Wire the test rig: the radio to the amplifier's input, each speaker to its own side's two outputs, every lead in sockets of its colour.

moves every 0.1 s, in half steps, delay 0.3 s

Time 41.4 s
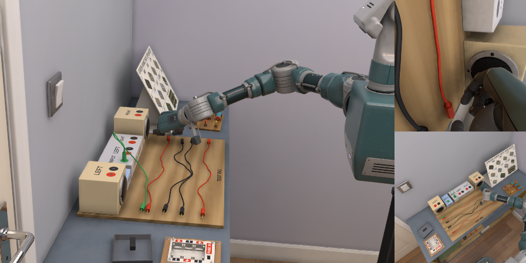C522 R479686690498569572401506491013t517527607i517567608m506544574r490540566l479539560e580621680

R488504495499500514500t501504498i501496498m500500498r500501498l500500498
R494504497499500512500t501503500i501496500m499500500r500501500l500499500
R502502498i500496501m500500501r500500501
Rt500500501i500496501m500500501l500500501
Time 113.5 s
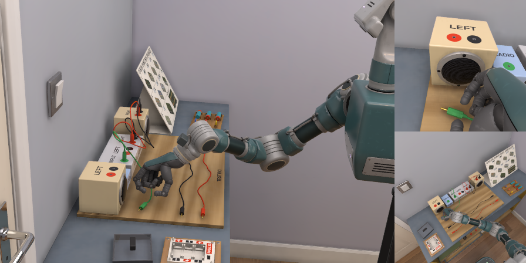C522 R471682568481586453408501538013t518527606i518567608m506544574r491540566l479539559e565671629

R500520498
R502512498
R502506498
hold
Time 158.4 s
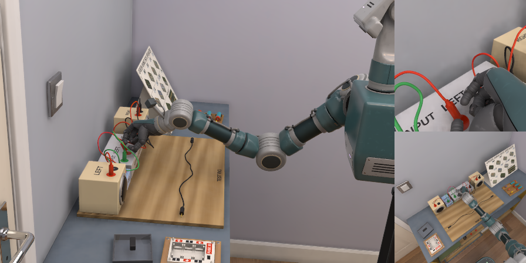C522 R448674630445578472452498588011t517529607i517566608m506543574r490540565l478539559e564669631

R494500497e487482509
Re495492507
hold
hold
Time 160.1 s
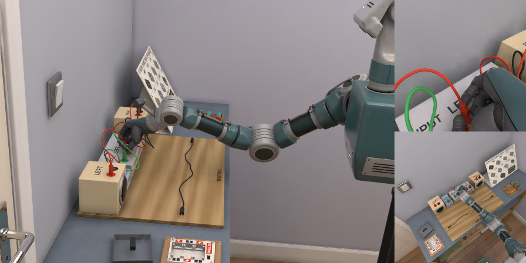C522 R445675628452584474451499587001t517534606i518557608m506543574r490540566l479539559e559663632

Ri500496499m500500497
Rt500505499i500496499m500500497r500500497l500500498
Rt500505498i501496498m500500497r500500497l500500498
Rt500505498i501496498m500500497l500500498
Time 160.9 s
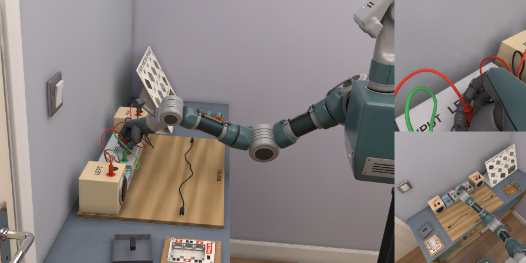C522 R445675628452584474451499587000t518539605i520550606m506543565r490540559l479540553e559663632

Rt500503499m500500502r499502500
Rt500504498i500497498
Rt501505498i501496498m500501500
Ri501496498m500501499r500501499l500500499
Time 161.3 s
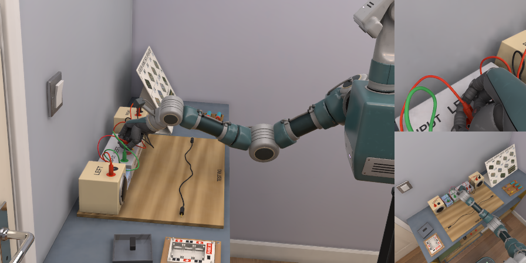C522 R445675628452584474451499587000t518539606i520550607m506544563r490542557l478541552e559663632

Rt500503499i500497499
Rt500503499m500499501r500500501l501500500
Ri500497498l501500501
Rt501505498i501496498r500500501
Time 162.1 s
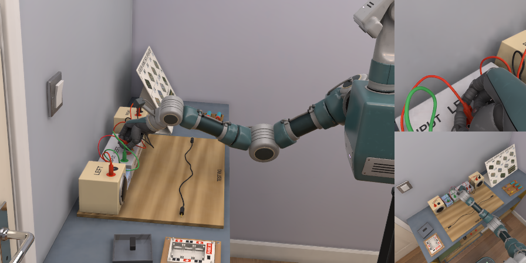C522 R445675628452584474451499587000t517540606i519550608m506544565r490543558l479541552e559663632

R502494496495494509500r500499501l500499501
R504492496491490511500
R503492494489488513500
R501494492485484517500
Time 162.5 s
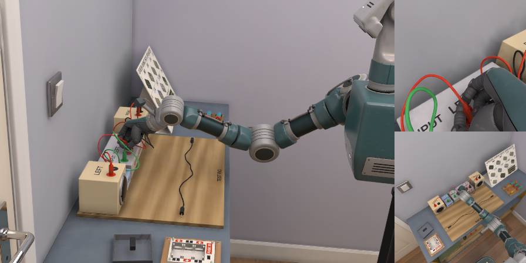C522 R445674628451583472450500587000t518539606i520550607m506544565r490542558l479541552e559663632

R501496492484484520500
R503498494484484520500
R503498494485486517500
R501498494489490513500
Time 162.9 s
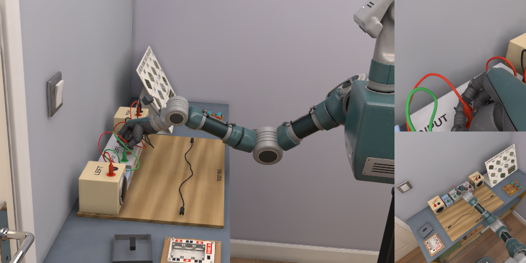C522 R445673627446574461443501582000t518539606i520550607m506544566r490542559l478540553e563666634

R501498494493494509500
hold
hold
R500496502
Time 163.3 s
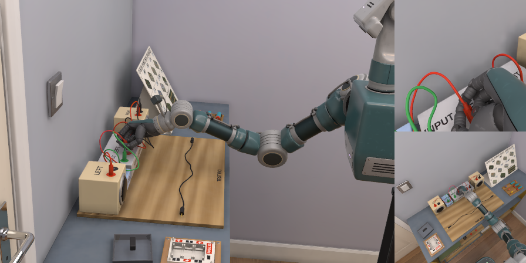C522 R445672625442564450436502577000t518539606i520550607m506544566r490542559l478540553e567669636

R497494506
R493498507
R492504503
R492508501
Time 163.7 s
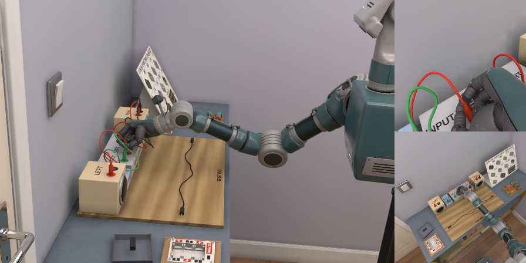C522 R445672626442563449435502576000t518539606i520550607m506544566r490542559l478540553e568670636

R494506501
R496506500
R498504500
R498502498
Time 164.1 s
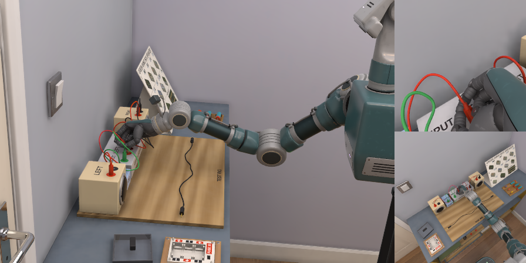C522 R443673627442563449435502576000t518539606i520550607m506544566r490542559l478540553e567669636

R500500498
hold
hold
R504498498500502500500
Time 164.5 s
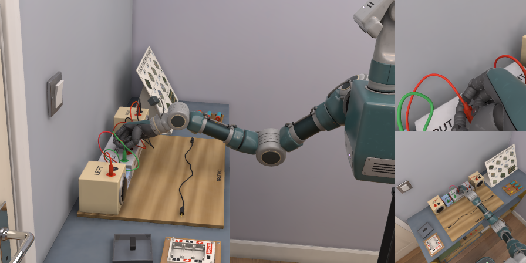C522 R442674627442563449435502576000t518539606i520550607m506544566r490542559l478540553e566668636

R506496497500504500500
R510494497500506500500
R512492497500508500500
R516494495502510498500
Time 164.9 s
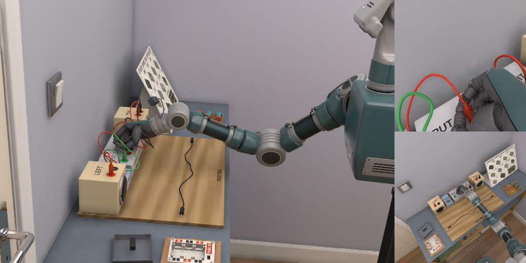C522 R442674627441563449436502577000t518539606i520550607m506544566r490542559l478540553e566668636

R516494495502510498500
R516496497502510500500
R514496499500510500500t500504498
R512498499500508500500t500505498i500496498m500500499r500501499l500501499
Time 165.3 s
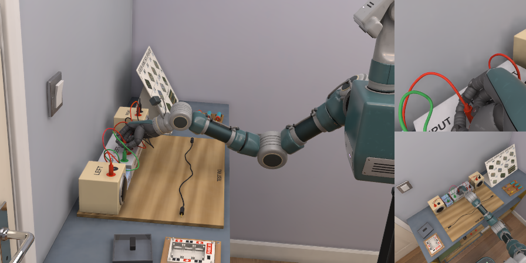C522 R444673627439564454441502581000t518539606i520550607m506544566r490542559l478540553e567671634

R508498497500506500500m500501498r500501498
Rl500501498
Rt501503499i501498499l501500499
Rm500500501l501500500
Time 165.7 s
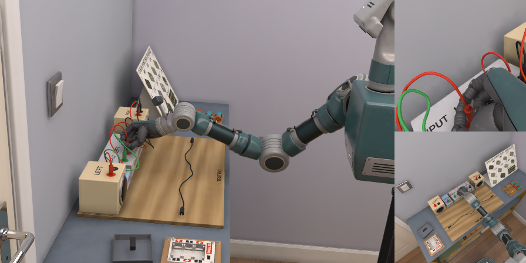C522 R446673627436564457446502584000t517540606i519550607m506544565r490542558l478541553e568672633

Rr500500501l501500501
Rt501504498i500497498m500499501
Ri500496497r499500500
Rt501505497m500500499r500500499l500500499
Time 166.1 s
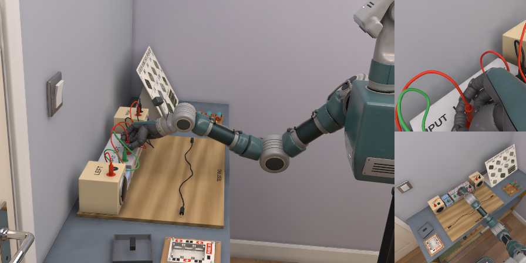C522 R446673627436564458447503584000t517540606i520551608m506545565r490543557l479541552e569672633

Rt501506497i501495497r500500498
Ri501494497m500501498
R502498496t501505497i501495497m500501498r500501498l500501499
Rt500501499i500499499m500500499r500501500
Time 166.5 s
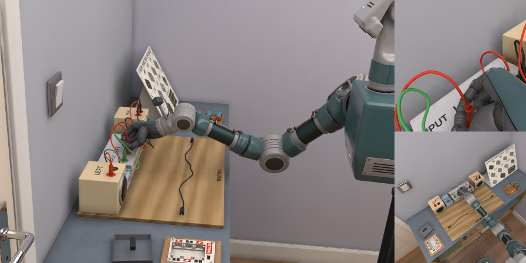C522 R446673627436564458446503584000t517540606i519550607m506544564r490543557l478541552e569672633

R502500496m500499502r500500502l501500501
R502502496m500499504r500499503l501499503
R504506496m500499504r500499503
R504508498r500499502l500499502
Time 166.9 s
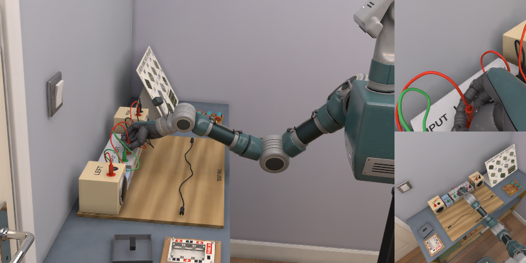C522 R446673627436564458446503584000t517539606i519551607m506545563r490543556l478542551e569672632

R502508498m500500502
Rl500499501
R502500498t501502499i501498499m500500502r500500501
Rt501504498i501497498m500501500r499500500
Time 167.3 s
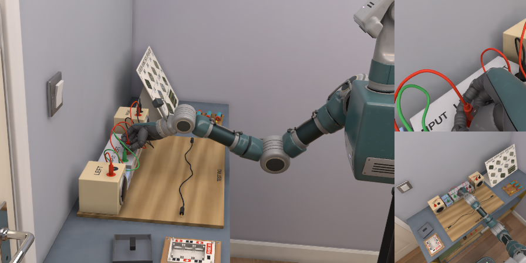C522 R447674627436564458446503584000t517539606i519551607m506544566r490542560l478541554e569673632

Rr500500499l501501499
R502500500t501507496i501493496m500500499
R502502502t501509495i501492495m500500499r500500498l500501499
Rt501505497i500496497m500499501r500500501l500500501
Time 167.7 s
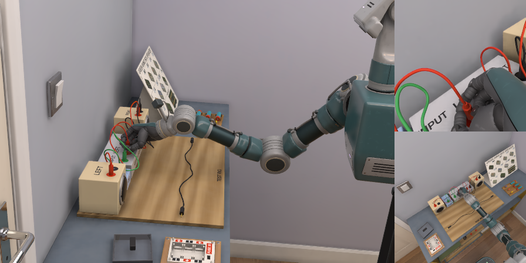C522 R447675627436564458446503584000t517540606i520551607m506544567r490542560l478540555e569673632

R502500502t500498500i499505500m500500502r500499504l500500502
Rt500492501i498512501m500499507l501498505
Rt500491501i498512501
Ri498510500m500500506r500500502
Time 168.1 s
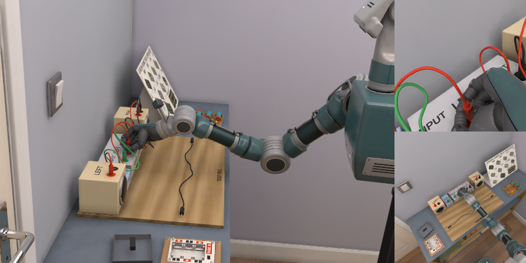C522 R447675627436564458446503584000t517540606i519550607m506544567r490542560l478541554e569673632

Ri499505499m500500504r500500502l500500502
Ri500503500m499500503r500500502
Ri500499500m500500501r500500502
R504498498i500498500m500500499
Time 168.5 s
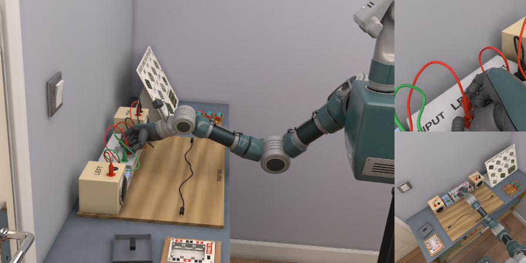C522 R447675628436564458447503584008t517531606i518564608m507543574r490541564l479539558e569673633

R506498499
R506492503502500498500i500498500
R508484503504502496500i500499500e495492510
R506474503504506496500e489486509
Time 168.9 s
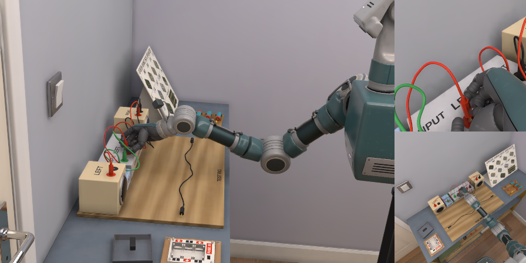C522 R447675628436564458446503584008t517531607i518564608m506543575r490541566l479539560e569673633

R506468501505508493500t500502500i500498500
R504470500505506493500t500504500i501495500
R504478498503504494500t500504500
Rt500503500i501495500
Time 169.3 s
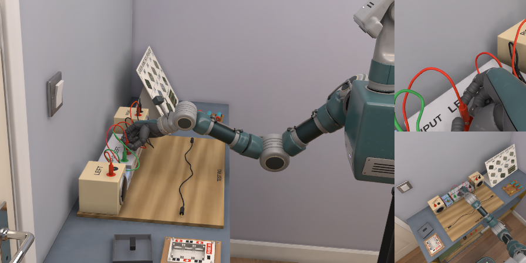C522 R448672629437567460449502586008t517531607i518564608m506543574r490541566l479539560e569672634

Rt500502500i500495500
R502500498t500502500i500495500
Rt500502500i500495500
R502502498t500503500i501495500
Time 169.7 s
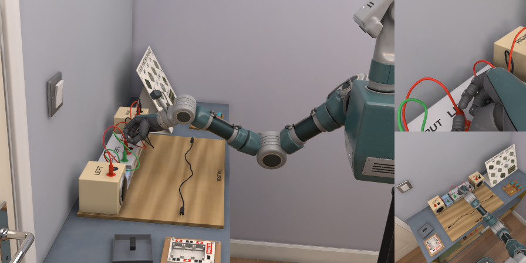C522 R448669629439570463451503587001t518535607i519558608m506543574r490541566l479539560e566670634

R502504498
R502506498t500504499
R502506498t500505499
R502510498
